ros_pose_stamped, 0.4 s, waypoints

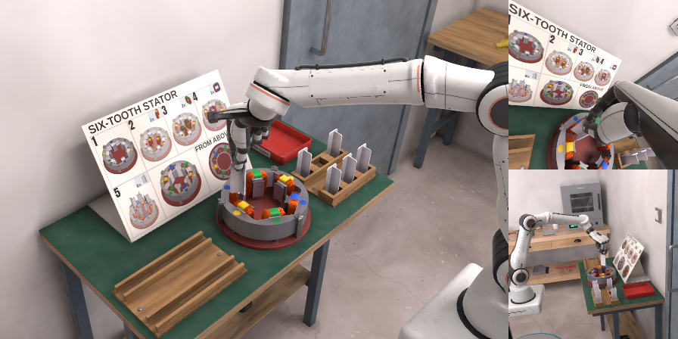R 660 215 182, -1 1 -100, 89 -47 -1, 0, tips 29 57 176, 29 75 177, 8 57 91, -14 53 84, -30 54 77. Base. Camera -103 924 961, 56 -56 -61, -68 -73 4
pose: {position: {x: 0.6601, y: 0.2149, z: 0.1823}, orientation: {x: -0.856, y: -0.517, z: 0.001, w: 0.004}}
gripper: {position: 0.0000}
thumb: {thumb_x: 0.0291, thumb_y: 0.0567, thumb_z: 0.1762}
index: {index_x: 0.0291, index_y: 0.0750, index_z: 0.1769}
middle: {middle_x: 0.0075, middle_y: 0.0573, middle_z: 0.0911}
ring: {ring_x: -0.0139, ring_y: 0.0535, ring_z: 0.0843}
little: {little_x: -0.0300, little_y: 0.0537, little_z: 0.0773}
base: {forward: 0.0000, left: 0.0000, turn_left: 0.000}

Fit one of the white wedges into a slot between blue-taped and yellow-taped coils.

pose: {position: {x: 0.6569, y: 0.2153, z: 0.1671}, orientation: {x: -0.858, y: -0.513, z: -0.013, w: -0.008}}
thumb: {thumb_x: 0.0312, thumb_y: 0.0673, thumb_z: 0.1724}
index: {index_x: 0.0287, index_y: 0.0671, index_z: 0.1737}
middle: {middle_x: 0.0075, middle_y: 0.0573, middle_z: 0.0910}
ring: {ring_x: -0.0144, ring_y: 0.0536, ring_z: 0.0837}
little: {little_x: -0.0297, little_y: 0.0540, little_z: 0.0785}
